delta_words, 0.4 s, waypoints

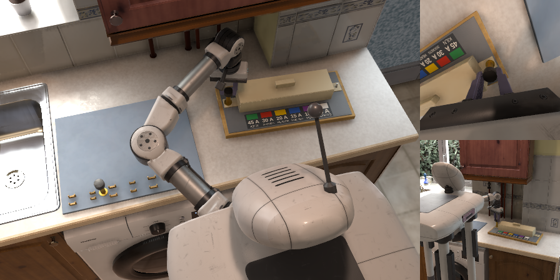R 45 1157 869, 1 100 1, -100 1 8, 28. Base. Camera 1252, -1 86 51, 100 1 0

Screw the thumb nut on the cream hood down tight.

R away 1 tipnear 1 ccw 47 tipright 1 open 15 B500500500
